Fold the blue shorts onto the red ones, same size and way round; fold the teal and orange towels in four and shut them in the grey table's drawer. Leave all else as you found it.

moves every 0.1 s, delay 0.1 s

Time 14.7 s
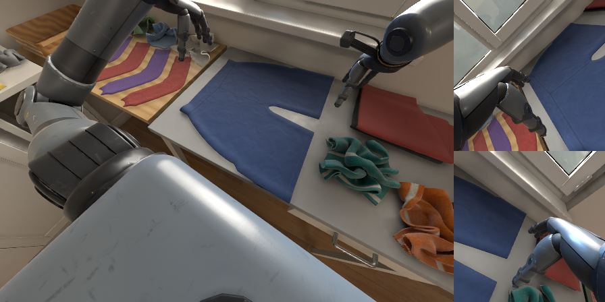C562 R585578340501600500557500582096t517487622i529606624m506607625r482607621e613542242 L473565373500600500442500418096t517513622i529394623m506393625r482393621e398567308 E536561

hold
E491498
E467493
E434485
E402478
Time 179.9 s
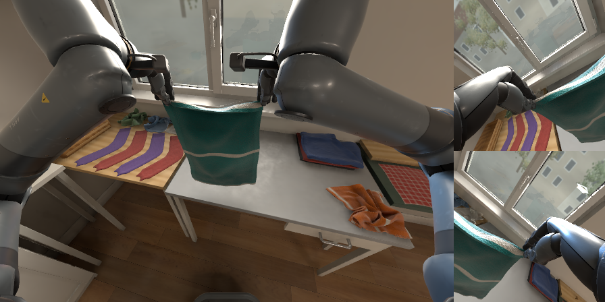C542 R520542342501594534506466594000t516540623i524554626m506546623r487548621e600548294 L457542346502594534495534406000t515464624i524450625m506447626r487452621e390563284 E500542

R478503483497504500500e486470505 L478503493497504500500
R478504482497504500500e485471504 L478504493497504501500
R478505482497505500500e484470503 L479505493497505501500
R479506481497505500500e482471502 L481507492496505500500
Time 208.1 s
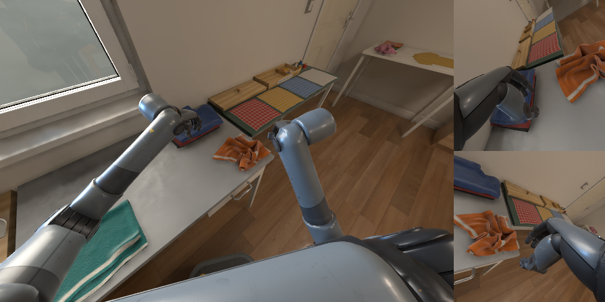C550 R546607347500600508503492600034t517521623i526572625m506572625r485572621e571623260 L462614367503600507463508407033t517477623i526428624m506427624r485428621e408599270 E488550

L523522498498499501500t499504501i500499501m500501501
L523522497498499501500t500497500i500502500m500501500
L523522497t500505502i500498501m500500501
L522522498499499500500t500503501i500499500
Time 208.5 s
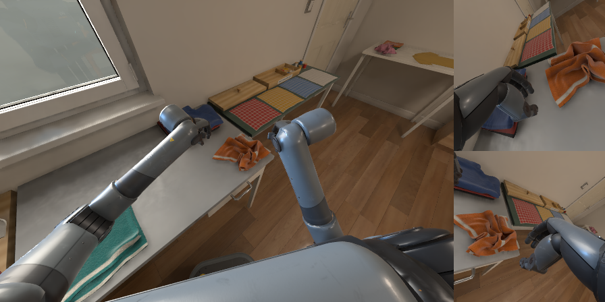C550 R546607347500600508503492600034t517521623i526572625m506572625r485572621e571623260 L471623367501600504465504407027t517474623i526430625m506429624r485429621e414602271 E488550

L522522499498499501500
L521520498t500502500
L519517498499499500500
L514514499
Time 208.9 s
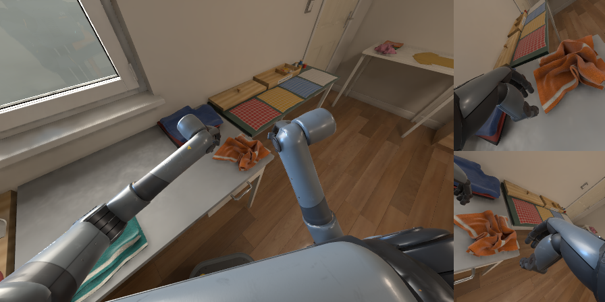C550 R546607347500600508503492600034t517521623i526572625m506572625r485572621e571623260 L482634366500600501466501406031t517477624i526429625m506429625r485429621e421605272 E488550

L510510499
L505505499500500500500
hold
L500500500
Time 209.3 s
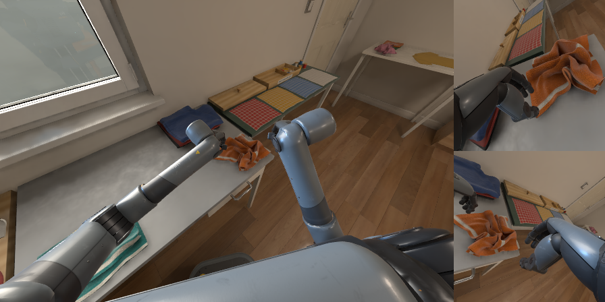C550 R546607347500600508503492600034t517521623i526572625m506572625r485572621e571623260 L486638365500600500467500406032t517478624i526429625m506429625r485429621e424606272 E488550

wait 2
L498502501
L497505501
L496509501
L496511501
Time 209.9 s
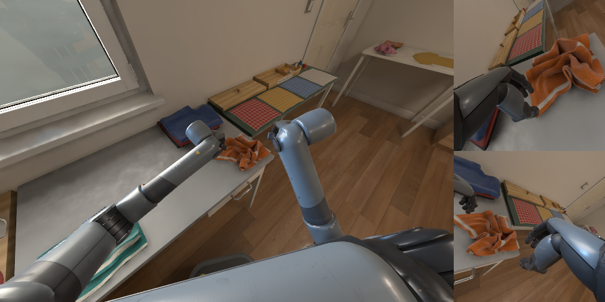C550 R546607347500600508503492600034t517521623i526572625m506572625r485572621e571623260 L486639366500600500467500406032t517478624i526429625m506429625r485429621e424606272 E488550

L497512501
L498513501499499500500
L499512500
L500510500500500500500
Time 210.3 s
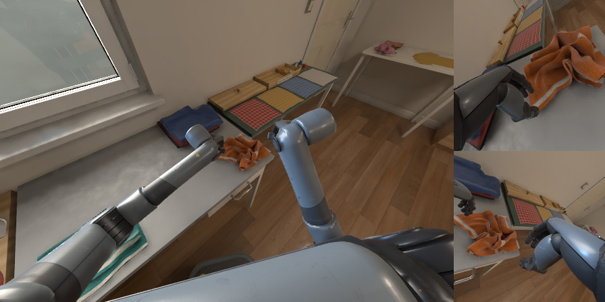C550 R546607347500600508503492600034t517521623i526572625m506572625r485572621e571623260 L484645366500600500467500406032t517478624i526429625m506429625r485429621e424607271 E488550

L500508500
L500506500
hold
hold
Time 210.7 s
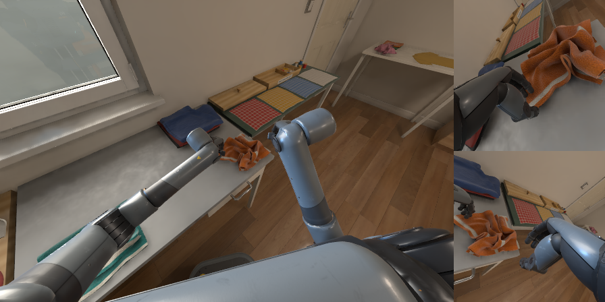C550 R546607347500600508503492600034t517521623i526572625m506572625r485572621e571623260 L484649366500600500467500406032t517478624i526429625m506429625r485429621e425608270 E488550

hold
L500500500
L500502500
L500503500
L500503500
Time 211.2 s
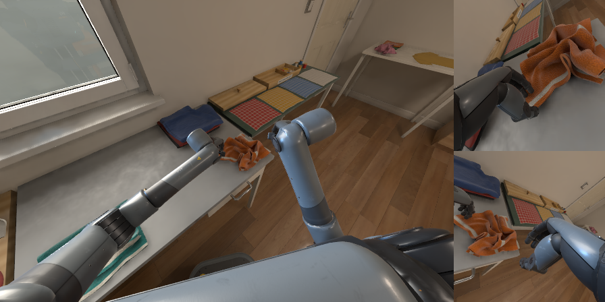C550 R546607347500600508503492600034t517521623i526572625m506572625r485572621e571623260 L484649366500600500467500406032t517478624i526429625m506429625r485429621e425608270 E488550

L500503500
L500503499
L500503499
L500504500
